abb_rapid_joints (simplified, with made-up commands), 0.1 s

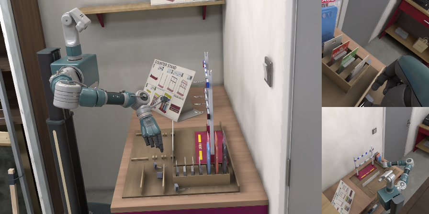R joints 108 58 -121 112 51 -82 126, 562 -302 133, 21 4 -98, 48 -87 7, 11, tips 15 29 124, 15 65 125, 6 44 74, -10 40 66, -22 39 59. Torso joints 665. Base. Camera 1059 -1730 903, -30 88 -36, 95 29 -8
MoveAbsJ [107.6,58.0,-121.1,111.8,50.5,-82.1,125.5], v10, fine, tool0;
g_MoveTo 11.0;
Set_thumb [15.3,28.5,124.4];
Set_index [15.4,65.3,125.3];
Set_middle [6.3,43.9,74.5];
Set_ring [-9.7,39.6,66.2];
Set_little [-21.6,39.3,59.1];
Set_torso [664.5];
Set_base [0.0,0.0,0.0];

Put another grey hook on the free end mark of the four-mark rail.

MoveAbsJ [104.3,58.7,-122.6,108.7,50.1,-81.3,132.9], v300, fine, tool0;
Set_thumb [15.3,28.6,124.4];
Set_index [15.3,65.7,125.3];
Set_middle [6.7,43.9,74.2];
Set_ring [-9.7,40.6,66.2];
Set_little [-21.5,39.4,58.8];
Set_torso [663.7];
